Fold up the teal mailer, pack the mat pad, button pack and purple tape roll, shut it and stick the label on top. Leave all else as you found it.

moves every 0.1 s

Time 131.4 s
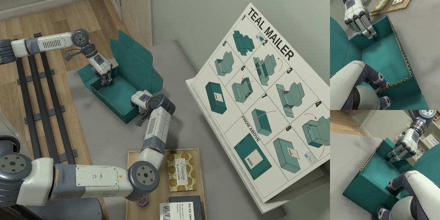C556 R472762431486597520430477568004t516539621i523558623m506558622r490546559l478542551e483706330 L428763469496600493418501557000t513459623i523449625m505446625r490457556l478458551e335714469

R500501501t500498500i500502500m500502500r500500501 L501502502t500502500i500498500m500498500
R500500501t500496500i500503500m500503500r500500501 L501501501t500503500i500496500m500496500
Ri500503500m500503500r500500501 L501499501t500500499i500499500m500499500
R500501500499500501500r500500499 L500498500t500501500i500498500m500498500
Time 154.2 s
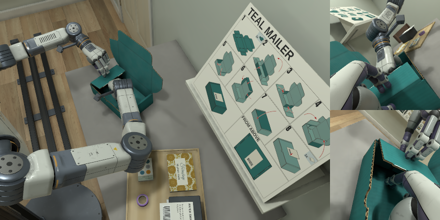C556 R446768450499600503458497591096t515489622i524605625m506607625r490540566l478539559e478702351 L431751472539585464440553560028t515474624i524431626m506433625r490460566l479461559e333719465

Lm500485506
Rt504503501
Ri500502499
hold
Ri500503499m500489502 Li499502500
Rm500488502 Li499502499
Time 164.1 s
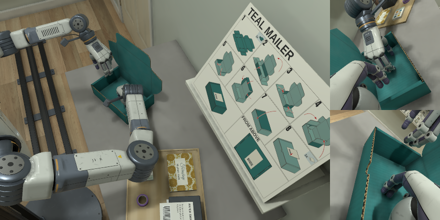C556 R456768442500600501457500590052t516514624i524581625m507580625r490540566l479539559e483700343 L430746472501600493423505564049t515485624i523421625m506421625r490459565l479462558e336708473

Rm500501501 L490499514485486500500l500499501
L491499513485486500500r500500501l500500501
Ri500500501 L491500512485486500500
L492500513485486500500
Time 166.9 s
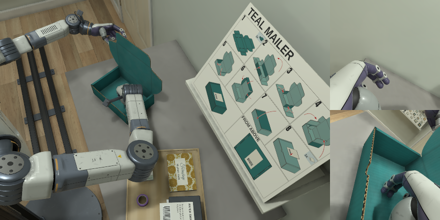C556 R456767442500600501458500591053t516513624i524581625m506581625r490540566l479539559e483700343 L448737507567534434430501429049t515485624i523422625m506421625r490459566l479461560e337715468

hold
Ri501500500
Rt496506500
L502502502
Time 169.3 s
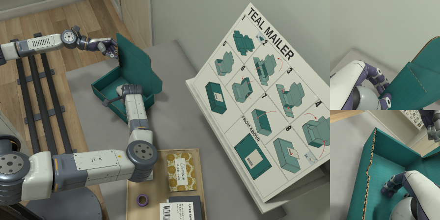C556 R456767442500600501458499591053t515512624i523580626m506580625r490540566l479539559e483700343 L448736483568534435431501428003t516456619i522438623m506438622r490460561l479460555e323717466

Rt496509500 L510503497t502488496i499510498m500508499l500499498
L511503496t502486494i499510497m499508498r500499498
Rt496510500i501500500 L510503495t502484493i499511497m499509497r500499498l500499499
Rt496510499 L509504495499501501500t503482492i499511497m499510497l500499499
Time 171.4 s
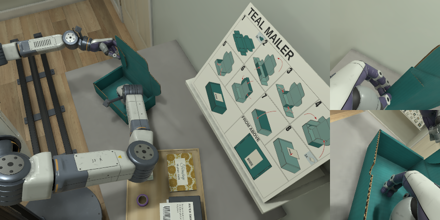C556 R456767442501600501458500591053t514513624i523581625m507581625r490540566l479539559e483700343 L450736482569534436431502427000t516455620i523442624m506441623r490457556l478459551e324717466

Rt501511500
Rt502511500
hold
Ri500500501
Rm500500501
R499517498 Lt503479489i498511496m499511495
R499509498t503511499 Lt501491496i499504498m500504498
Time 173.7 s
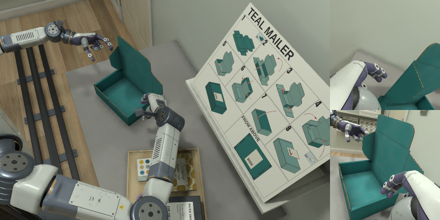C556 R482735411452585521507480598049t515515625i524579625m507579626r490540566l479539559e489691299 L428733483562541433425505434092t515507624i524399625m507400626r490459566l479460559e308712465

R526495492502513516500 L462503462514512502500l500501501
R526497500502513516500 L467503464514512502500e468481496
R525500507503512515500 L475504467514512502500
R525502515503512515500 L485504471514513503500
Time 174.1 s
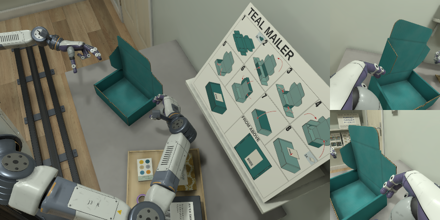C556 R492733412439572534529481594049t515515625i524579625m507579626r490540566l479539559e487694297 L415734469550557434415515449096t515513623i523395624m507393625r490459566l479461560e294705463

R525504520502513515500 L493504475514513503500
R524505526502513516500 L503504479515513503500
R523506530503513515500 L511503482515513503500
R523506533503513515500e499512531 L518503483515513503500
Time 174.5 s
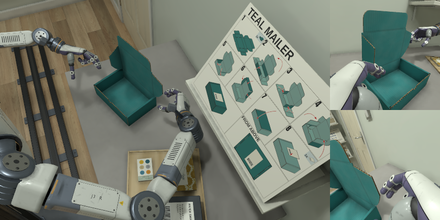C556 R502734423432556547549486586049t515515625i524579625m507579626r490540566l479539559e487701306 L417736460535572440407519469096t515513623i523395624m507393625r490459566l479461560e296703466

R524507534502513515500 L522503485515513503500
R524507533502513515500 L523504486516513502500
R522506533503513515500 L523504486516513502500
R514505530502511512500 L522504485516512503500
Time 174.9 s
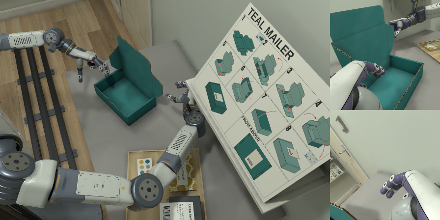C556 R511736437431539561565496576049t515515625i524579625m507579626r490540566l479539559e485705320 L426739455522585452402520491096t515513623i523395624m507393625r490459566l479461560e308707469

R505504529501509509500 L522503485516512503500
R494502526501506505500 L522503484516513503500
R485501523 L523504484516513502500
R486500514 L523504485516513502500
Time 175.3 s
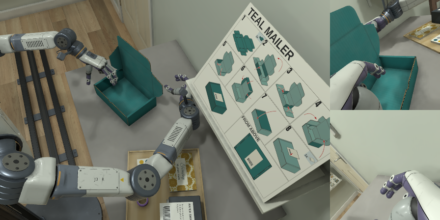C556 R508737448433534566570500571049t515515625i524579625m507579626r490540566l479539559e483708328 L434741449511595469402516513096t515512623i523395624m507393625r490459566l479461560e322709471

L522504485516513503500
L522504484516513503500
L522505484515512503500
L521509487514511502500
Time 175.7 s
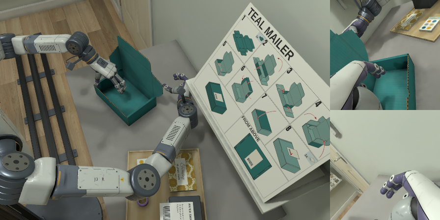C556 R507737448433534566570500571049t515515625i524579625m507579626r490540566l479539559e483708329 L443743444503599489406507533096t515512623i523395624m507393625r490459566l479461560e338710472

L520515491512510502500
L517528498508507501500
L514539504
L509542507
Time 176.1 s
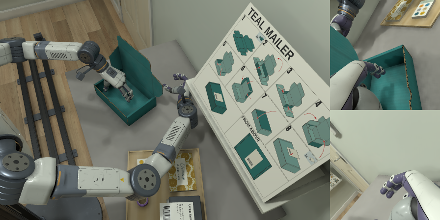C556 R507737448433534566570500571049t515515625i524579625m507579626r490540566l479539559e483708329 L450755444501600499409502541096t515512623i523395624m507393625r490459566l479461560e347712469

L505537506
L503529504
R500500500 L502523502501500500500
L501517500
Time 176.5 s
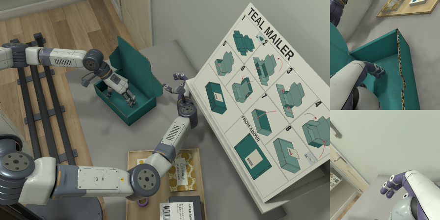C556 R507737448433534566570500571049t515515625i524579625m507579626r490540566l479539559e483708329 L451766445501600499409501541096t515512623i523395624m507393625r490459566l479461560e348717466

L500514499e500502498
L500513500
L499515501
L499515501m499499501
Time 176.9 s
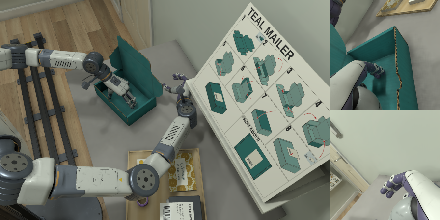C556 R506736448433534566570499571049t515515625i524579625m507579626r490540566l479539559e483708329 L451768445504600499409504541096t515514622i523395624m507395624r490459566l479461560e348717465

Lt500498501
Lt500497501
Lt500496501
Lm498497501
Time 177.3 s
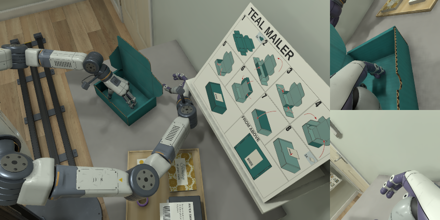C556 R507736448433534566570499571049t515515625i524579625m507579626r490540566l479539559e483708329 L452768445504600499409504541096t515515622i523395624m507395624r490459566l479461560e348717465

Lt500495501
Lt500495502m498497502
R503502502 Lt500494502
R504503502 Lt500494502m498497502
Lt500494502m498496501
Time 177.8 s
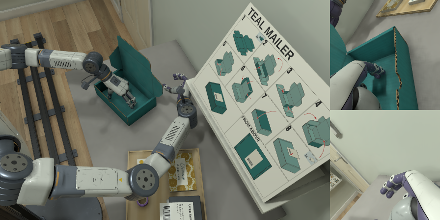C556 R507736448433535566570499571049t515515625i524579625m507579626r490540566l479539559e483708329 L451768445504600499409504541096t515514622i523395624m507395625r490459566l479461560e348717465

Lt500494502
R502502502
Lt500494502m498496501
R502502497
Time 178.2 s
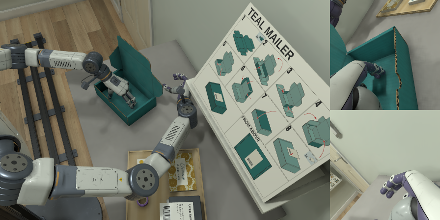C556 R507736448433534566570499571049t515515625i524579625m507579626r490540566l479539559e483708329 L451768445504600499409504541096t515513623i523395624m507394626r490459566l479461560e348717465

R502502488499502501500e504497481 Lt500493502m498495501
R500502482499504501500e505497472
R497502481e504498471
R491503484500501500500e501500474
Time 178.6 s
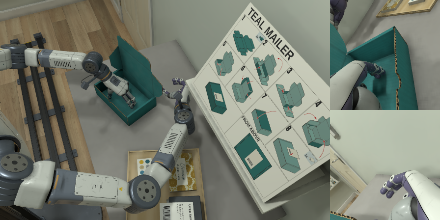C556 R505736441436535568573500569049t515515625i524579625m507579626r490540566l479539559e484707320 L451768445504600499409504541096t515513623i523395624m506394626r490459566l479461560e348717465

R487504486e500500476 Lm498495500
R483504488t499499500e499499478
R479504491500500501500e499499481
R478504497e500499487 Lm497495499
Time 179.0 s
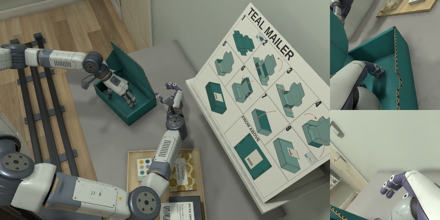C556 R497737435436535569573500568046t514518624i524579625m507579626r490540566l479539559e484706311 L451768445504600499409504541096t515513623i523395624m506393626r490459566l479461560e348717465

R476504505t501496500 Lt500493502
R477502512i500499500m500499500 Lm498497500
R481501518t502495500
R486501518t502501500m500498499 Lt500492502
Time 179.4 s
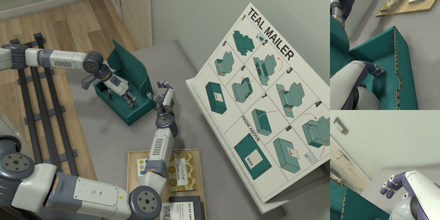C556 R489737439436535568573500568046t513517624i524578625m506579626r490540566l479539559e485706311 L451768445503600500409503541096t515513623i523395624m506392625r490459566l479461560e348717465

R490501515t502510499i499496500m500495499r500500498l500500499 Lt500491502
R493501511t503519497i499491499m500491498r500500497l500500497 Lm499499501
R496502509t503530491i499485497m499485496r500500497
R497502509t503526492i499485497m499486496r500500497l501500497 Lm499500501
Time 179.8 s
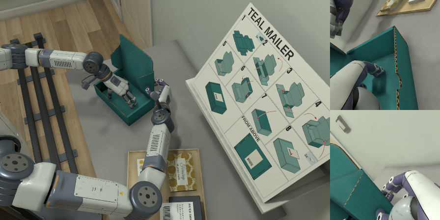C556 R486737442436534568573500568014t516538620i523568624m506567623r490540563l479539557e485705314 L451768445503600500409503541096t515513622i523395624m506391625r490459566l479461560e348717465

R498502509t502519493i499488497m500489497r500500497 Lt500493501m499501501
R497502509t502510497r500500497l501501498 Lt500494501
R497502509r500500497l500500498 Lm499501502
R496502510t502515495i499489498m499490498l500500498 Lm500502502
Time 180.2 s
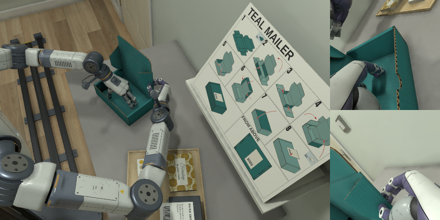C556 R486737444436534569573500568003t516544619i522562622m506562622r490540560l479540554e485705315 L451768445503600500409503541096t515514622i523395624m506392625r490459566l479461560e348717465

R496502510t502516494m499489498r500501497l500500498 Lm500502502
R496502509t502516493i499489497m499489497l500501498 Lm500503502
R495502508t503519491i499488496m500488496 L498515500t499494501
Rt503520490i499487496m500487495r500501499l500501499
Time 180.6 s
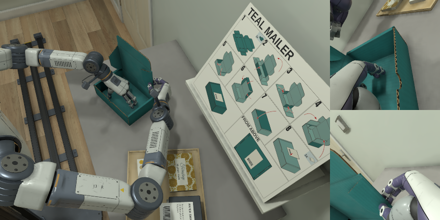C556 R486736445437535569574500568000t515545620i522559623m506559622r490541557l478541552e485705316 L452768446504600500409503541096t516514622i523395624m505392625r490459566l479461560e348717465

R494502507t504522489m500487495l500501499 Lm501503501
R493502508t504523487i498486495m499486494r500501499
Lm503504501
Lm503504502
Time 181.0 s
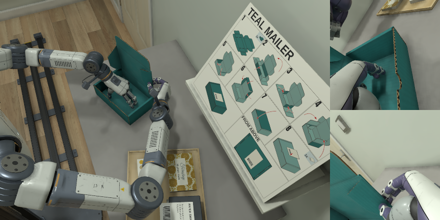C556 R485736445437535569574500568000t515545620i522558624m506559623r490542556l478542551e486704317 L452768446503600500409503540096t516514622i523395624m504393625r490459566l479461560e348717465

R494502506 Lm504504502
Lt498493501
Lt497494501m504504502
hold
Lm504504502
hold
Lm505504502
Lt496493501
Lm505505502
hold
hold
Lt495493501
hold
Lm505506502
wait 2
Lt495493501
hold
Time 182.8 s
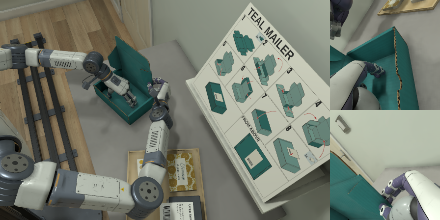C556 R485736445437535569574500568000t515545620i522558624m506559623r490542556l478542551e486704317 L452768446504600500408503540096t515514622i523395624m507393625r490459566l479461560e348717465

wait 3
Lm503507502
hold
Lm503507503
Rt504523488m500485493r499501499
hold
Lm502506502
hold
hold
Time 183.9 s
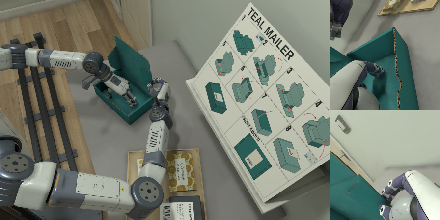C556 R485737445437535569574500568000t515545620i522558624m507559623r489543556l478542551e486704317 L452768446504600500408504540096t514513622i523395624m507394626r490459566l479461560e348717465

hold
hold
hold
Lt497494501m502505501
hold
Lt498494501
hold
hold
hold
hold
hold
Lt499494501m501505501
Lm501505502
hold
hold
hold
hold
Lt500495501m502505502
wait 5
Rt504523488m498484493
Lm502504502
hold
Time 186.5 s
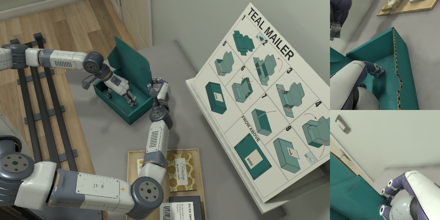C556 R485737445437535569574500568000t516545621i522558624m508559623r489543556l478542551e486704317 L452768446504600500409503541096t515513622i523395624m506394625r490459566l479461560e348717465

hold
Lt500495501
hold
Lm501504502
Lt501495501
Rt505523487i499487495m497484492
hold
hold
hold
hold
hold
hold
Lm502503502
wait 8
Lt501495501m501503501
hold
hold
hold
Lt502495502
hold
hold
hold
Lm501501502
Lt501494501
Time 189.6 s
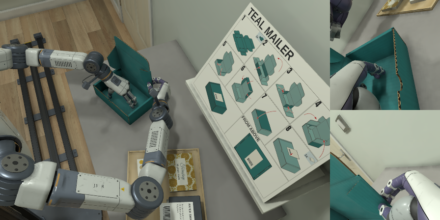C556 R485737445437535569574500568000t516545620i523558624m507559623r489543556l478542551e486704317 L452768446504600500409504541096t515513622i523395624m506395625r490459566l479461560e348717465

hold
Lm502501502
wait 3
Lm501501501
Ri498488495m498483491
hold
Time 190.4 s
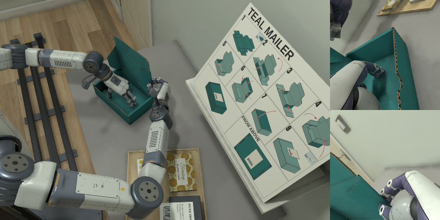C556 R485737445437535569574500568000t516545620i523558624m509559623r489543556l478542551e486704317 L452768446504600500409503541096t515513622i523395624m506394625r490459566l479461560e348717465

Rm496482490
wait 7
Lm502500501
hold
hold
hold
hold
R501501502500500500500
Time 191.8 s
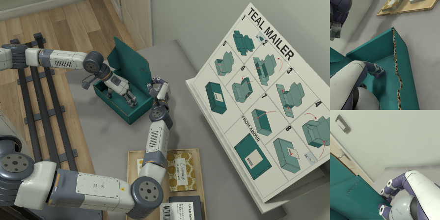C556 R485737445437535569574500568000t516545620i523558624m508559623r489543556l478542551e486704317 L452768446504600500409503541096t515513622i523395624m506394625r490459566l479461560e348717465

Rt506523487
hold
Lt500495501
hold
R501501501
Lm501501501
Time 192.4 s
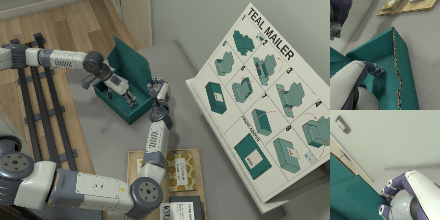C556 R485737445437535569574499568000t517545621i523558624m508559623r489543556l478542551e485705316 L452768446503600500409503541096t515512622i523395624m507393625r490459566l479461560e348717465

hold
hold
Rt504517492i499492497m497487494 L497505498
Rt501505498i500498499m499496498 L498493498m501501502
Rt500499500i500501500m501501500 L499478498
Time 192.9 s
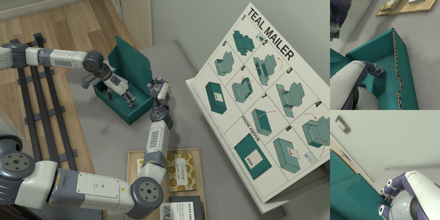C556 R486737446437534569574499568000t517544621i524559624m507559623r489543556l478542551e485705316 L451766445502600499409502541096t515508623i523395624m507394626r490459566l479461560e348717466

L501464500t500502501m500501500
R497500498t500498500i500502500m501502500 L499457500t500504500m499500499
R495499497500499500500i499500500 L496457502500500500500
R496499494t499487501i500509500m500509500r500499502l500499501 L482467508499498499500
